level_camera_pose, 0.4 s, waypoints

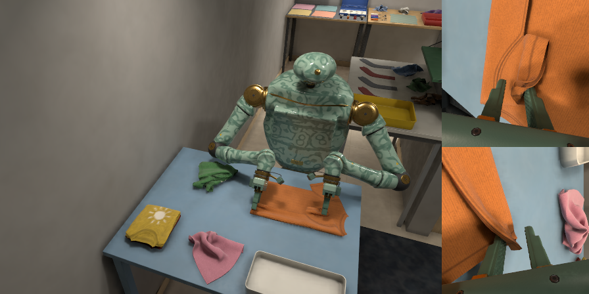R 129 1038 957, -25 72 -65, -26 -70 -67, 28. L 417 1037 926, -19 83 -53, 30 56 77, 28. Base. Camera 1072, -1 60 80, 100 2 0
R532760489475572435474430433028 L604759481481583447530556577028 B500500500

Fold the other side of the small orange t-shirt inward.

R538758503489596473466471411028 L609758494495599487535514593028
